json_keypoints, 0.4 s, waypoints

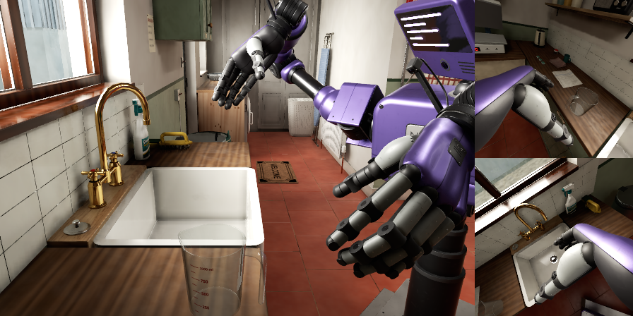R 517 -555 1260, 67 36 -65, 6 -90 -44, 168, tips 26 -19 216, 37 182 218, 7 183 219, -22 184 213, -49 181 180. L 803 -4 1100, 34 -65 -68, -87 -49 5, 168, tips 26 18 216, 37 -182 218, 7 -183 219, -22 -184 213, -49 -181 180. Camera 1335 261 1383, -67 -67 -31, -71 71 0
{"right": {"points": [436.9, -598.6, 1337.8, 511.8, -471.0, 1301.3, 522.4, -639.4, 1218.5], "thumb": [26.2, -18.5, 216.2], "index": [36.9, 182.4, 218.3], "middle": [7.0, 183.1, 219.3], "ring": [-21.9, 183.8, 212.8], "little": [-49.1, 180.7, 180.0]}, "left": {"points": [762.4, 74.6, 1181.5, 721.2, -50.3, 1104.4, 884.4, 42.8, 1095.9], "thumb": [26.3, 18.5, 216.2], "index": [36.9, -182.4, 218.3], "middle": [7.0, -182.9, 219.3], "ring": [-21.9, -184.0, 212.7], "little": [-49.1, -180.8, 180.0]}}

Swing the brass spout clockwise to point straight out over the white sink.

{"right": {"points": [437.3, -598.8, 1336.5, 512.3, -471.0, 1300.5, 523.5, -639.3, 1217.5], "thumb": [26.1, -18.5, 216.2]}, "left": {"points": [761.5, 74.3, 1159.0, 720.8, -50.7, 1081.9, 883.8, 42.7, 1073.6]}}
